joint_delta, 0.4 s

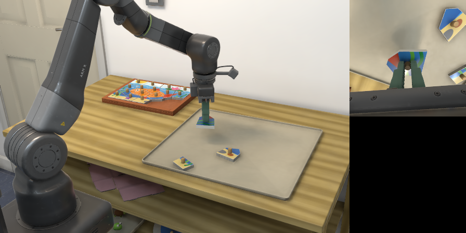R joints 16 40 79 0 61 41, 550 -210 86, 0 0 -100, -84 -54 0, 11. Torso joints 408. Base. Camera -525 -791 683, 76 49 -44, 52 -85 -5

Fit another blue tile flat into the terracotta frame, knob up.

R425527448504526395496 B500500500
